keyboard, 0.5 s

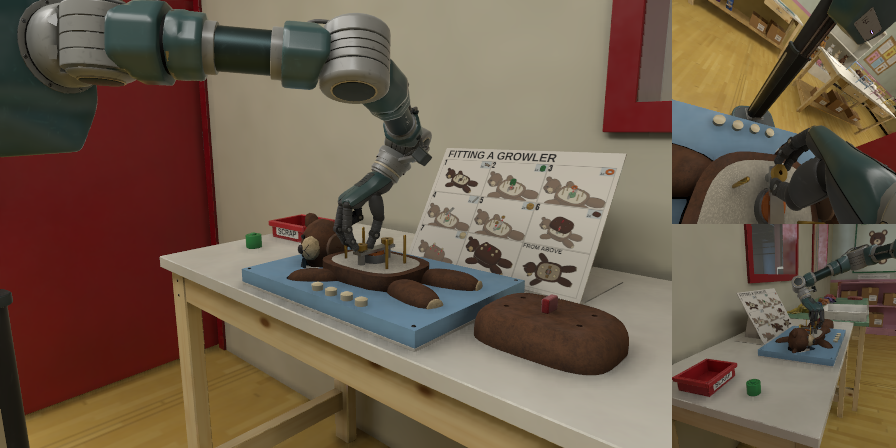R 42 235 962, -1 100 -1, -96 -1 -29, 17, tips 17 29 124, 24 61 125, 6 61 125, -10 43 56, -22 42 50. Base. Camera 308, 0 20 98, 100 2 0

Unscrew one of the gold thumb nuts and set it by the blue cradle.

> q23 x15 thumb -2 0 1
